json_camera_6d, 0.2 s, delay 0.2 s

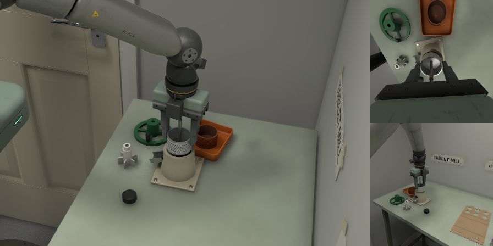R -12 27 1090, -4 79 61, 93 25 -27, 55. Camera 806, 4 -79 -62
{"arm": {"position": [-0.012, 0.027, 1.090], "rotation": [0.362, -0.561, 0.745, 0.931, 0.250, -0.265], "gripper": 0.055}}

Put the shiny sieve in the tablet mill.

{"arm": {"position": [-0.012, 0.037, 1.099], "rotation": [0.362, -0.562, 0.744, 0.931, 0.249, -0.265], "gripper": 0.045}}
